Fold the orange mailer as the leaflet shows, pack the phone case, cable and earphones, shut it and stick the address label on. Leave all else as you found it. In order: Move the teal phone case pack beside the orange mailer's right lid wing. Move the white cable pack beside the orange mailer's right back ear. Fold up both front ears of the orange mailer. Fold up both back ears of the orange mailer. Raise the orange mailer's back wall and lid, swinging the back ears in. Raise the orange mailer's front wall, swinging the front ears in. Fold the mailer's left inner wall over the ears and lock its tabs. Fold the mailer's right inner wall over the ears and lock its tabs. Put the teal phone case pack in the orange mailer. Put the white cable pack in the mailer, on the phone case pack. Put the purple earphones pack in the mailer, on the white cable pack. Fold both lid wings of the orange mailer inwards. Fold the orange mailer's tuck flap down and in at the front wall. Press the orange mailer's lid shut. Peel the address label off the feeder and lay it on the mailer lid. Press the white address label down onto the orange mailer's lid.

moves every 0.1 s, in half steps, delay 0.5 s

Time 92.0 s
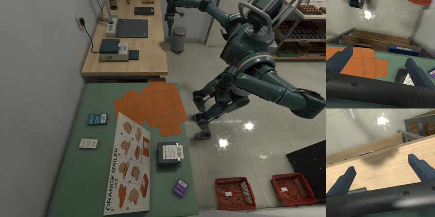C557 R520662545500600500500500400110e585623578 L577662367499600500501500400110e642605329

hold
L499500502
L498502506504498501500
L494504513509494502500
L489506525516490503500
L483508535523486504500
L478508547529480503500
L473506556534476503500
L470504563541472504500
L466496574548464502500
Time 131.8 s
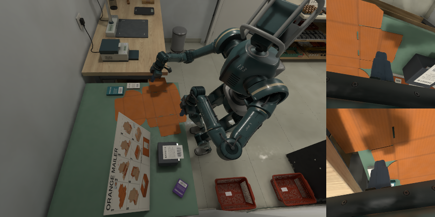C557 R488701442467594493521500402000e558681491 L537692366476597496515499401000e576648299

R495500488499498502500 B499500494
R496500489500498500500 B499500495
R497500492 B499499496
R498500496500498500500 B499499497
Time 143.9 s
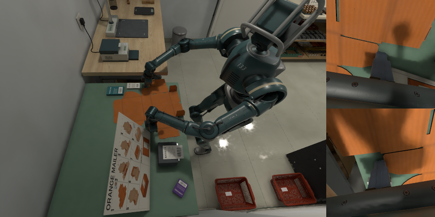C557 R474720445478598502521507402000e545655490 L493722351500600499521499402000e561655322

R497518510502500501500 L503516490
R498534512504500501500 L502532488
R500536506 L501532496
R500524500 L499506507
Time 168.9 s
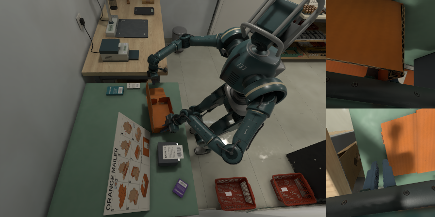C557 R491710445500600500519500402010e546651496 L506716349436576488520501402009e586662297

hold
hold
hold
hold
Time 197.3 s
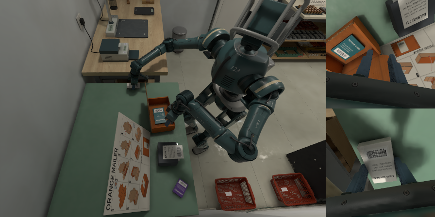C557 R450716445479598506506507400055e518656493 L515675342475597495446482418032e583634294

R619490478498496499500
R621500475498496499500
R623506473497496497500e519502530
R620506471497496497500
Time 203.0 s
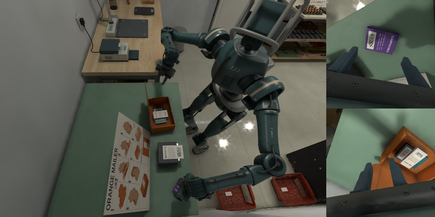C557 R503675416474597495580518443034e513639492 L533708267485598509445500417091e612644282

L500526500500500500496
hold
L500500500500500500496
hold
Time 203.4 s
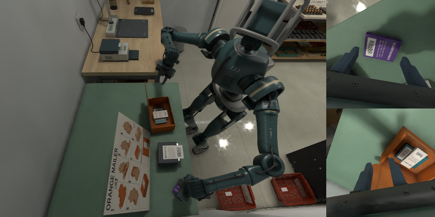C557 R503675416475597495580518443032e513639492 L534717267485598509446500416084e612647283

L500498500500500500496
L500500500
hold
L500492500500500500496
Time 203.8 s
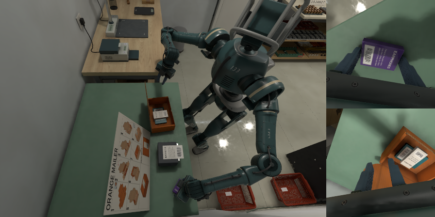C557 R503675416474597495580518443031e513639492 L534721267485598509446500416076e612649283

L500450500
L500404500e515460489
L498382512500498500500e515452489
L494390529500494500500
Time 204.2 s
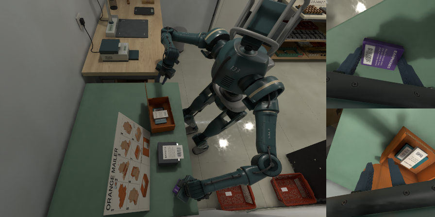C557 R503675416475597495580518443031e513639492 L534721267485598509446500416074e612649283

L482424564500488500500
L475460594501482498500
L468488615501478498500
L468498617500478500500
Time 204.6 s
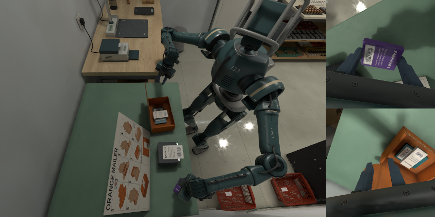C557 R503675416474597495580518443031e513639492 L534704268485598509447499415073e614642282

L470504619500478500500e464504509
L470504619500476500500
L468502617500476500500
L468502617502478501500
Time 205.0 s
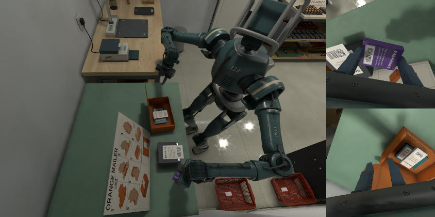C557 R503675416475597495580518443031e513639492 L529693286484599507457500410073e613640282

L471502617502478501500
L471502617500476500500e428508536
L470504619500476500500e420504545
L468502617500478500500
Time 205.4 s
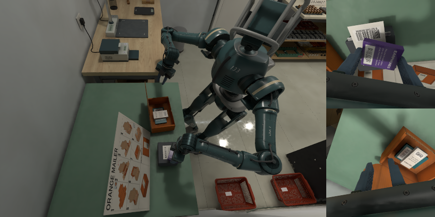C557 R503675416475597495580518443031e513639492 L522694311483599504473499404073e602641285

L468502617502478501500
L470502616502476501500
L470502616500476500500
L470504616500478500500
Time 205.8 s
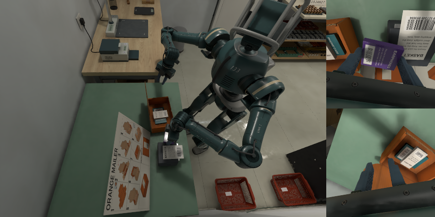C557 R503675416474597495580518443031e513639492 L516695336483598501489499401073e587643292

L471518604502480501500e440508583
L477532588502482501500e456512573
L486524551
L496510517
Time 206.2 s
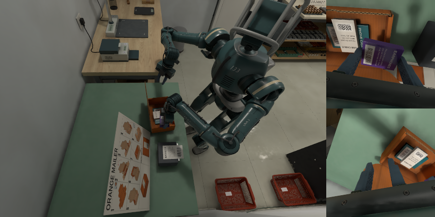C557 R503675416474597495580518443031e513639492 L509695360483599499506500400073e570646307

L500502500500500500500
hold
hold
hold
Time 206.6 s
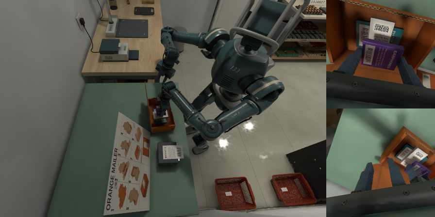C557 R503675416474597495580518443031e513639492 L504700379483599497518500402073e560648322

hold
L500498497
hold
hold
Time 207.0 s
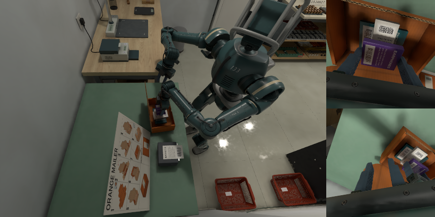C557 R503675416474597495580518443031e513639492 L504700379483599497518500402073e560648322

hold
L498534499
L498566496
L500564497
L500540500502500501516
L499518502
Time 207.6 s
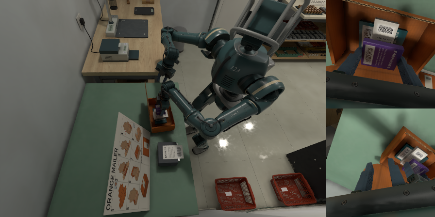C557 R503675416475597495580518443031e513639492 L504700379483599497518500402073e560648322

hold
L500500500
L500492500
L501450498
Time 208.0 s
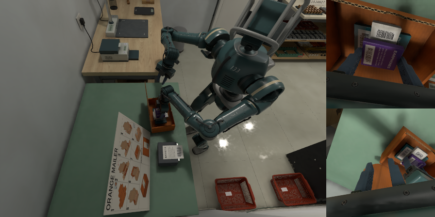C557 R503675416475597495580518443031e513639492 L504711378483599497518500402074e561654323

L501408493499506502496e493450484
L504396477500526503500
L508408462502544504496
L510430451502556504500
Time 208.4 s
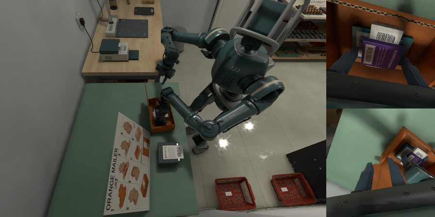C557 R503675416474597495580518443031e513639492 L504712378483598497518500402089e562654323

L509444450502560504496
L509454450502562504500
R496498499501496498500 L509454450503562505496
R477492496497476495500 L510454448503562505500
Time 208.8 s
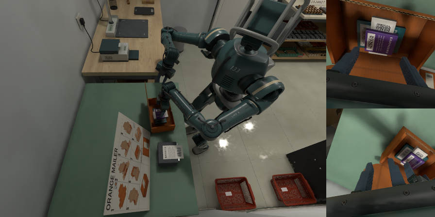C557 R503675416475597495580518443031e513639492 L504695375481598500506501400082e563644316

R457484492492456491500 L507454448503562505496
R444480492491448489500 L503456450502562504500
R442480490489446488500 L494460448502562504496
R444480489488444490500 L480464443503562503500
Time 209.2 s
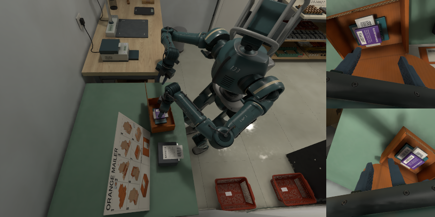C557 R503675416475597495580518443031e513639492 L507683364479597510463501407074e571640305

R445480490489446491500 L464468443503560503496
R448480490491448489500 L443476446500558503500e464474530
R452482491491452489500 L425484446499554502496
R465488494492464494500 L439492461500538500500
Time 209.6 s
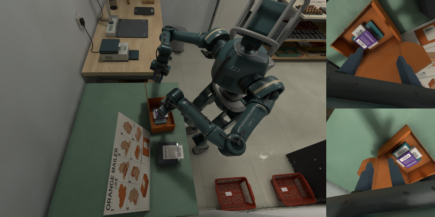C557 R494671414484597484595510470031e514638495 L508673354482596521426501433066e577637299

R484496497 L472498481500518500496
hold
L500498500497500500496
L499500502
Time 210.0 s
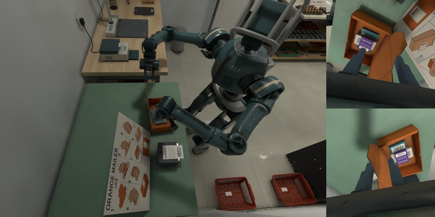C557 R483667412501596473600501507031e513638491 L499667342491595528405500470058e570632304

L499502502499498502496
hold
L501500498500500500496
hold
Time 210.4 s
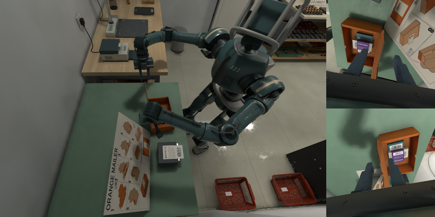C557 R480666411506596471598500519031e512637489 L493666338495595530402500482050e567631308

L500500500500500500496
hold
L500500500500500500496
hold
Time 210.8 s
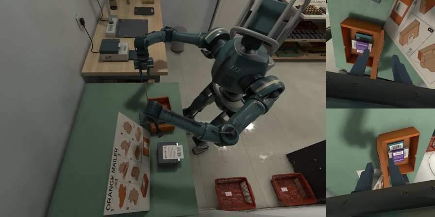C557 R480666411506596471598500518031e512637489 L493666338494596529402500481042e567631308

R498500499
R495500496 L498500496 B498500499
R491500489500498500500 L493500489500498500500 B495500497
R486498483 L490500484 B492499495
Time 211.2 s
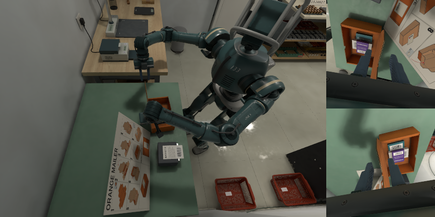C557 R480666412506596471598500518031e512638489 L493666338494596529402500481034e567631307

R481498479500498500500 L488498480500498500497 B490499493
R480500475500496500500 L485500477500496500497 B488499492
R476502472500496500500 L485500474 B486499491
R475500468500496500500 L485500471499496502500 B485499491
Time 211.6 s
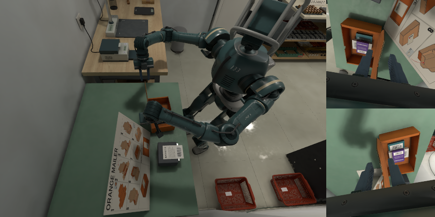C557 R479666411506596471598500518031e513637489 L493666337495596529402500482034e568631308

R475500471499496502500 L485498471499496502500 B485499491
R476500472 L484500473500496500500 B486500491
R480500475502498501500 L485500477 B488500492
R481500479500498500500 L488500480500498500500 B490499493
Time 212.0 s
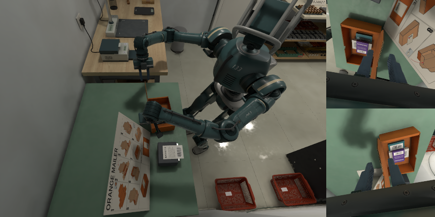C557 R479666411506596471598499519031e517637486 L493666338495596529402500481031e568630313

R487500484500498500500 L492500485 B493499495
R491500492 L495500493 B496500497
hold
L500502497
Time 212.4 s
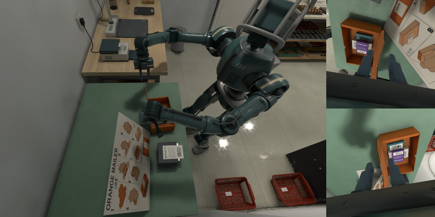C557 R480666412505596471598500518031e522635483 L493666338495596529402500482031e569629320

hold
hold
hold
hold
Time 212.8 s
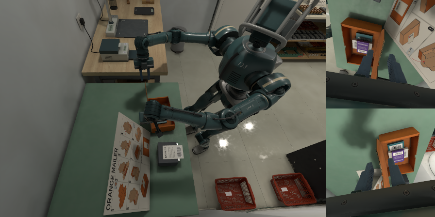C557 R480666412505596471598500518031e524635482 L493666338495596529402500482031e569628322

hold
Le499508502
Le496518505
hold
Re500500500 Le496514507
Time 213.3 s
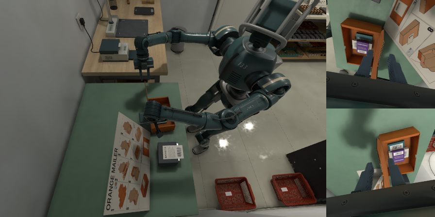C557 R479666412505596471598500518031e524635482 L493666338495596529402500482031e569628322

hold
hold
hold
R503534490500500500492 L501532511500500500492
